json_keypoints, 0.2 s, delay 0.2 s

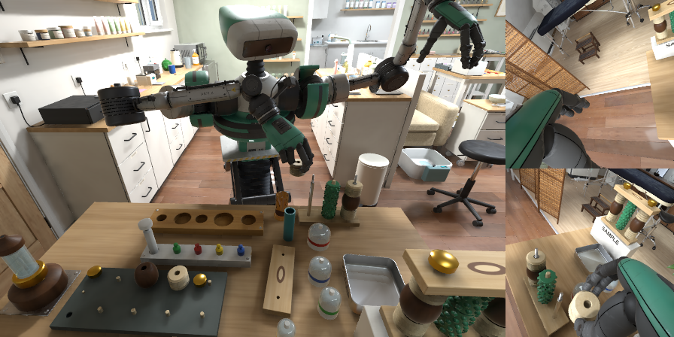R 408 48 207, -11 29 -95, 92 38 1, 36, tips 14 21 124, 24 72 125, 6 72 125, -10 42 56, -22 42 51. L 342 448 431, 0 0 -100, -95 -30 0, 96, tips 15 12 123, 21 -106 124, 4 -106 125, -13 -107 122, -28 -104 102. Base. Camera 949 -157 530, -85 13 -51, 17 99 -2
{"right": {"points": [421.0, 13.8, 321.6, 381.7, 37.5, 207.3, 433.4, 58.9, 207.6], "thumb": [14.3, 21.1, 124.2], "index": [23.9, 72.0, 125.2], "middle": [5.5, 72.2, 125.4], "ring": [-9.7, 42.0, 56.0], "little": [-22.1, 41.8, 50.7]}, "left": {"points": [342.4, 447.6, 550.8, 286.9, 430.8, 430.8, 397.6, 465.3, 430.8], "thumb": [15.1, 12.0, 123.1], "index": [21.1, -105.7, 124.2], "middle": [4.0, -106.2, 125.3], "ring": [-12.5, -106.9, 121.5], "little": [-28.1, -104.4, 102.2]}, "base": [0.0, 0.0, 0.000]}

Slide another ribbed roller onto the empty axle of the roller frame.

{"right": {"points": [420.0, 20.8, 320.7, 388.6, 48.0, 206.2, 426.5, 64.0, 207.0], "thumb": [16.1, 47.1, 117.2], "index": [22.4, 58.9, 122.3], "middle": [5.4, 59.0, 121.3], "ring": [-9.8, 42.1, 55.9], "little": [-21.4, 41.0, 51.2]}, "left": {"points": [342.2, 447.2, 551.1, 286.7, 430.4, 431.1, 397.5, 464.8, 431.1]}, "base": [0.1, 0.1, 0.000]}
